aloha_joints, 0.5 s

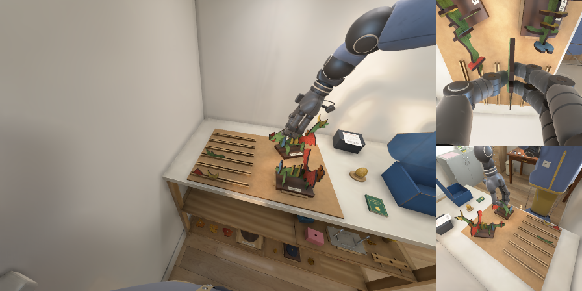R joints 134 36 -125 113 -53 33 -10, 710 -111 231, 0 28 -96, -100 -1 -1, 0, tips 0 -11 176, 15 11 177, -15 12 177. Torso joints 574. Base. Camera 137 20 580, 73 23 -64, 29 -96 0
[2.336, 0.624, -2.182, 1.965, -0.917, 0.571, -0.182, 0.00, 0.000, -0.011, 0.176, 0.015, 0.011, 0.177, -0.015, 0.012, 0.177, 0.574, 0.000, 0.000, 0.000]

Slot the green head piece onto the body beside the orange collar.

[2.445, 0.722, -2.227, 2.061, -1.144, 0.573, -0.317, 0.00, 0.000, 0.017, 0.160, 0.015, -0.011, 0.166, -0.015, -0.010, 0.167, 0.574, 0.000, 0.000, 0.000]
